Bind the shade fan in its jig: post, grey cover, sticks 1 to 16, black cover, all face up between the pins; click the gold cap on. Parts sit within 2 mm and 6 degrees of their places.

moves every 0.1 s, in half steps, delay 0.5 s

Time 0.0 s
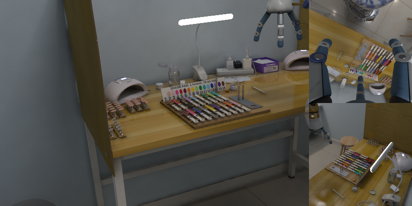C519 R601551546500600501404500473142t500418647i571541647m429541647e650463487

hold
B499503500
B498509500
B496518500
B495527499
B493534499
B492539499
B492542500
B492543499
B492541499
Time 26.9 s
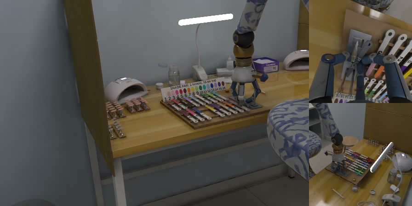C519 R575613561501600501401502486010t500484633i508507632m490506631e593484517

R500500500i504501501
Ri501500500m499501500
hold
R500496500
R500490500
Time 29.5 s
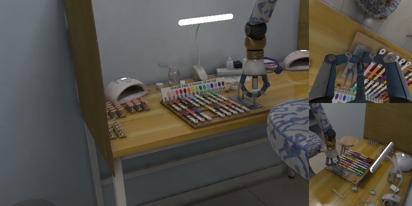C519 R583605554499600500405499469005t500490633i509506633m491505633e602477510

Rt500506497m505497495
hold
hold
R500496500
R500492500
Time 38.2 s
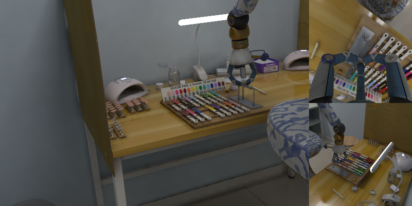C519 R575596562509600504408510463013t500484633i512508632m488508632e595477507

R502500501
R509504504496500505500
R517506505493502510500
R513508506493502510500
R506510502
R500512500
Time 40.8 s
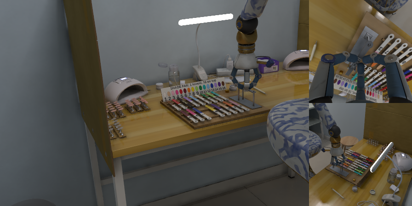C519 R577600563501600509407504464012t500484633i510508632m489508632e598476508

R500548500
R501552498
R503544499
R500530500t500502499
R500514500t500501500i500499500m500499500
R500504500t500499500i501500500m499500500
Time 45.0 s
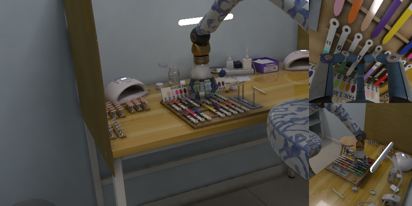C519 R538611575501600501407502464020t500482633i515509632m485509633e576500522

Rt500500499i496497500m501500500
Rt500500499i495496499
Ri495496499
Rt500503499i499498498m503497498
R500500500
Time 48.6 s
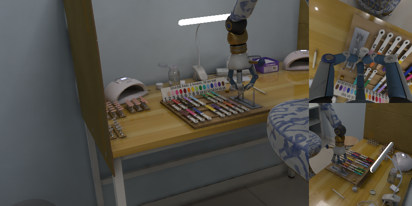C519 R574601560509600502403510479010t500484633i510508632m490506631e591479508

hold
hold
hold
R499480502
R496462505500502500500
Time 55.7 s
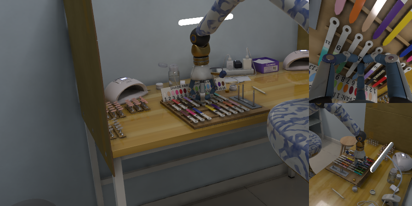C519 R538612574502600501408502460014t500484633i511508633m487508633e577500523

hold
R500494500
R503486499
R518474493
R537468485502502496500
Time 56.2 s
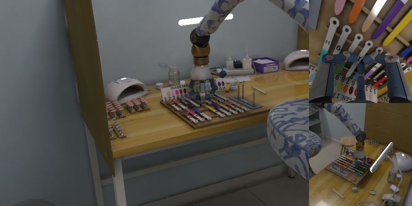C519 R538612574502600501408502460013t500485633i511508632m488508632e577500523

R560462478
R576460470502502494500
R590460467502504494500
R591462465
R590468467500502496500
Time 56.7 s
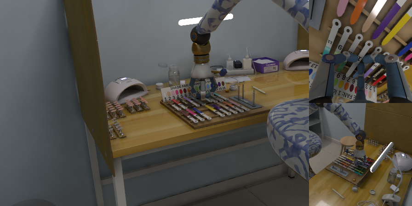C519 R541608574502600501408502460013t500485634i511508632m488508632e579495521

R586476472501502494500
R568486479501504494500
R546496489501504494500
R524500495
hold
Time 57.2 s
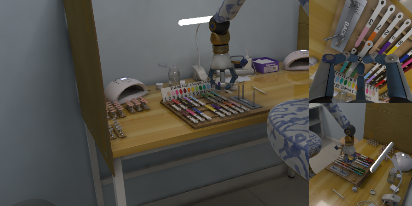C519 R562599566505600503408506462013t500485634i511508632m488508632e591481511

R503500499
hold
hold
hold
R507502503501498498500
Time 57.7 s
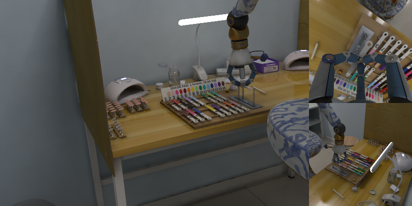C519 R575596562509599504407510465013t500485634i511508632m488508632e595477508

R515504505503498499500
R514508504
R506510501
R500510500
R500508500
R500508500
R500508500
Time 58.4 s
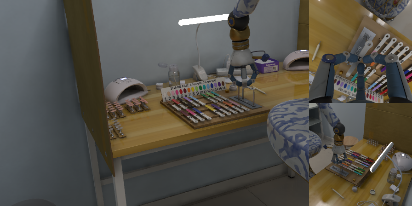C519 R577597562510599505407511464013t500485634i511508632m488508632e595477508

R500506500
R500504500
hold
hold
R500500500
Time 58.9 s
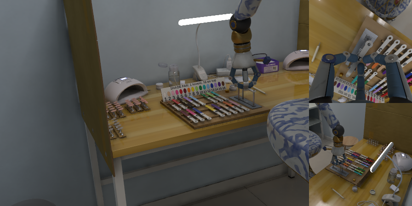C519 R577600563510599505407511464013t500485634i511508632m488508632e595478509

hold
R500502500
R500514500
R500530500
R500544500
R500550500
R500542500
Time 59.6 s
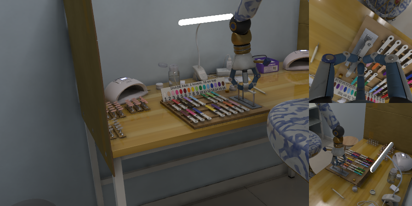C519 R577601563510599505407511464013t500485634i511508632m488508632e595478510

R500528500
R501514498t500501499i500499500m500499500
Rt500499498i503500500m498500500
Rt500498500i504501501m496501501
Rt500498500i505501501
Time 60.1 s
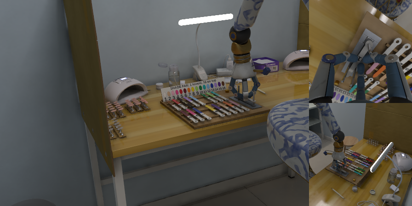C519 R577611563510599505407511464013t500485634i511508632m488508632e591484515

Rt500498501i503501501
Rt500499500
hold
hold
R500492500
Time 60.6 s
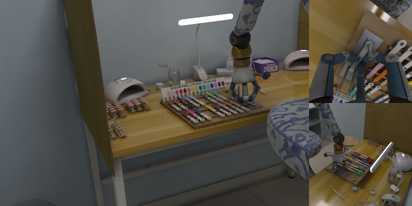C519 R577613563510599505407511464018t500483633i514509632m485509632e591485516

R496486498e497492488
R482482490499500502500
R466482479498500504500
R449484463498500506500
R438486452497500507500
R436492446495500507500
R441498446496500505500
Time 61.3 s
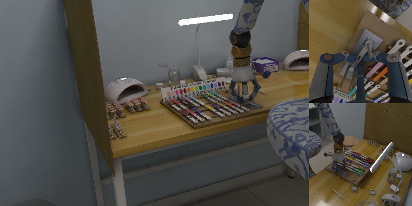C519 R576611562510599505407511464020t500482633i516509633m485509633e590483514

R454506456496500505500
R470510469497500507500
R485508485
hold
hold
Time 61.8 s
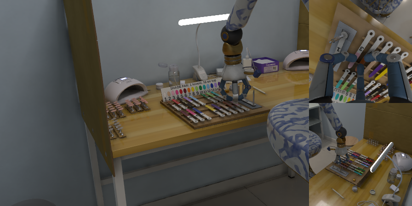C519 R562608551505600503407505464020t500482633i516509633m485509633e587481508

hold
R502506501
R500512500
R500514500
R500512500
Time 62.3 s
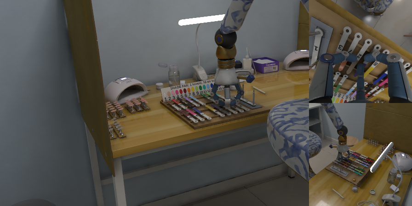C519 R556609545501600501407502464020t500482633i516509633m485509633e586481508

hold
hold
Rt500503500i497499500m502498500
Rt500505500i495497500m504497500
Rt500505500
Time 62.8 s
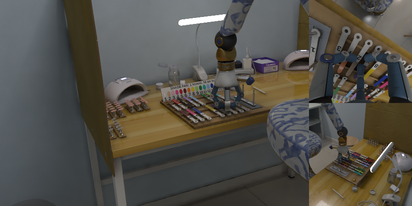C519 R556612545501600501407502464020t500482633i516509633m485509633e585482509

Rt500499500i495497500m501500500
Rt500499499i495496499
Ri495496499
Rt500502499i499498498m502498499
Rt500504499i499498498m503498498
hold
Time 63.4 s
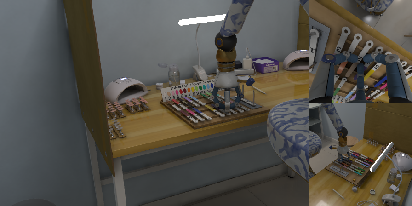C519 R556612546501600501407502464015t500485633i512508634m487508634e585483509

Rt500503499
Rm501498499
hold
hold
R500494500
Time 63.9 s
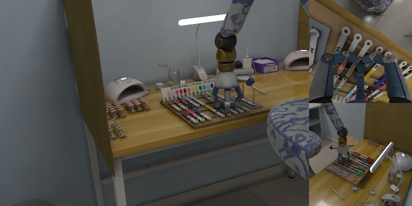C519 R556612546501600501407502464012t500484633i509507633m488508632e585483510

R502486501
R511472509501500498500
R524462521502502494500t500503498i501497499m499498500
R538454538502502494500
R550450550502500494500i499498498m501499499
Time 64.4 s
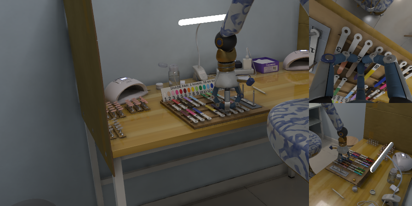C519 R556612546501600501407502464011t500484633i509507633m489507632e585482509

R557454555502500494500
R556462552503502493500
R547478542503502493500
R536492528
R519498512502500496500
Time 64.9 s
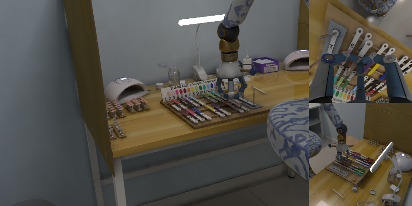C519 R564602553505600503407505465012t500483633i509507632m489507632e591478507

hold
R500500500
hold
R502500501
R508502501504498502500
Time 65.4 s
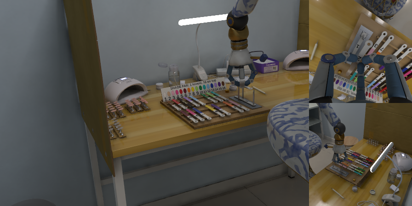C519 R575596562509599504407510466011t500484633i509507632m490507631e595477508

R516504503507496503500
R514506504
R506508502
R500512500
R500512500
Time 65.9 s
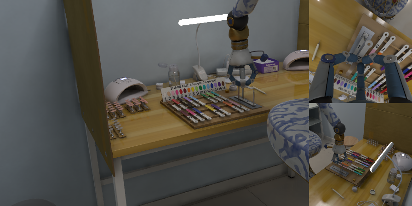C519 R575597562509599506407511465011t500484633i509507632m490507631e595477507

R500508500
R500506500
R498506499
hold
R500502500
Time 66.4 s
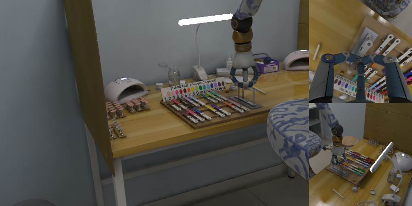C519 R577599563508599508407511464011t500484633i509507632m490507631e596477508

hold
hold
hold
R500514500502500501500
R500530500
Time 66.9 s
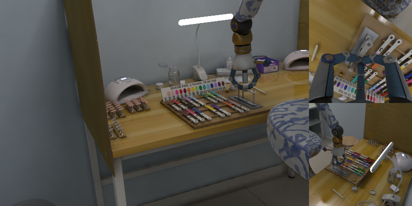C519 R577600563508599508407511464011t500484633i509507632m490507631e595478509

R500542500502500501500
R501546498503500499500e475522518
R501540498e477520514
R500526500e484514511
R500512500t500502499i501499500m499499500
Rt500500499i504500501m497501501
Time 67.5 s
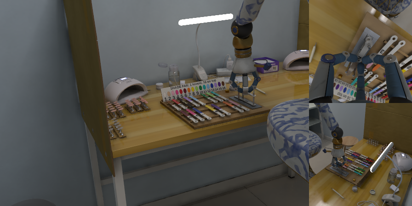C519 R577606563508599509407511465011t500484633i509507632m490507631e593480511

Rt500498499i507502501m495502501
Ri507502501m495502501
hold
Ri502501500
hold
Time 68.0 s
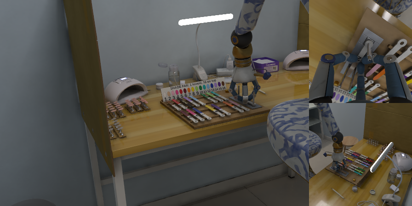C519 R577612563508599510407511465012t500484633i509507632m489507632e590483514

hold
R502494501
R500488500
R496484498
R491486496
R487486494500502500500
R485486494500508500500
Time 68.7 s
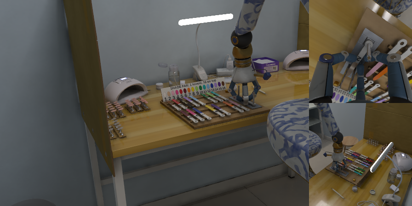C519 R577612563508599510407511465021t500482632i516509633m484509633e590483514

R482484492499528502500
R482480492499552502500
R480476491499574502500
R478474490497586501500
R479474489497594503500
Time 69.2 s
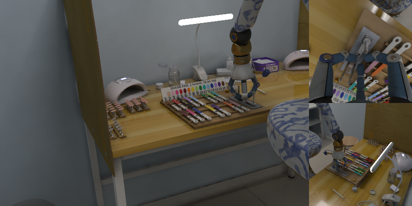C519 R575608562508599510407511466021t500482632i516509633m484509633e590481511

R479474489498600504500
R481472488501606503500
R487472486501610503500
R493472480501614503500
R500478476503616503500e492488468
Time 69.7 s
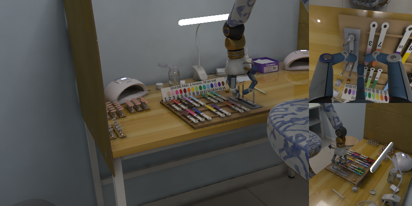C519 R570603559510599503403510522021t500482632i516509633m484509633e585481507

R510494478503616503500e490492472
R516512483504614502500
R518526488504610502500
R515532491504604500500
R511534494504598500500
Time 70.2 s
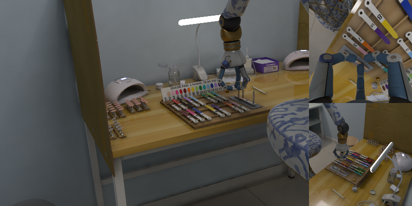C519 R566595555505600495465506593021t500482632i516509633m484509633e582478500

R510532498503590499500
R508528497503580499500
R504524500503568497500
R501522498503540499500
R501520498500516500500
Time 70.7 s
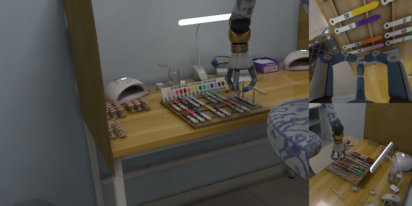C519 R569600551499600497559504581021t500482632i516509633m484509633e578480497

R501514498
R502510501500500500500
R500506500
R500502500
hold
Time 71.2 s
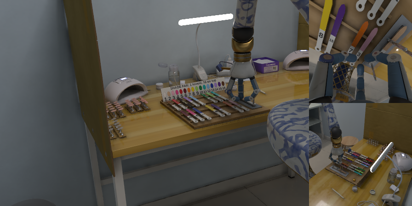C519 R570607551498600499593502536021t500482632i516509633m484509633e573484498

hold
R499508497
R500514496
R499514497
R500510500
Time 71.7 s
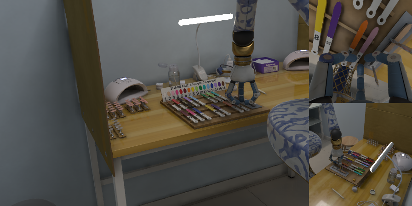C519 R570609551498600499593502536021t500482632i516509633m484509633e572484499

hold
hold
Rt500503501i498499500m502498500
Rt500505501i496498500m504497500
hold
Rt500502500i496497500m502499500
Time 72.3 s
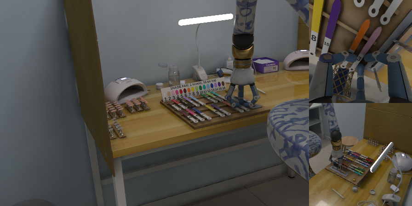C519 R570612550498600499593502536021t500482632i516509633m484509633e572486501

Rt500499499i495497499m500500499
Ri495496499
Ri495496499
Rt500503499i499498499m503498499
Ri500499498
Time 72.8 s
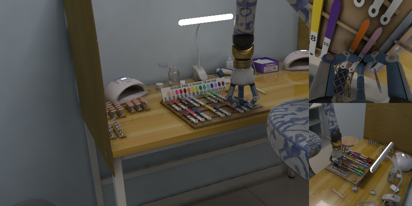C519 R570612550498600499593502536015t500485633i513508633m487508633e572486501

hold
Ri501498498m501498499
hold
hold
R500494500
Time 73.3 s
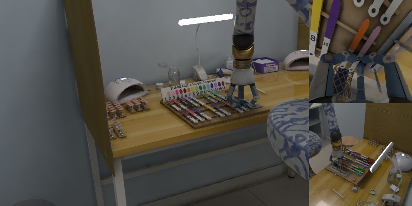C519 R570612550498600499593502536012t500484633i509507633m488508632e572486501

R500484500
R503468503499500502500
R508454508498500504500i499498499
R516442522498500506500
R529436539497500507500e529480499
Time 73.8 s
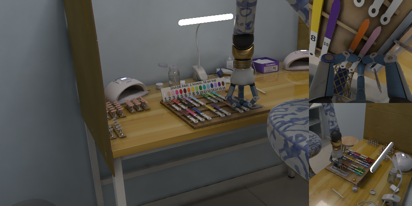C519 R570612550498600499593502536012t500484633i510507632m489507632e572485500

R542450553497500507500e527492518
R547472557498502506500
R541492546498502506500
R529504530498500506500
R516506513
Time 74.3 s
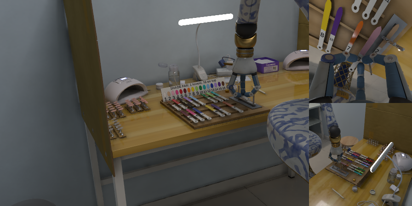C519 R574599555494600498593506536012t500484633i510507632m489507632e578480498

hold
hold
hold
hold
hold
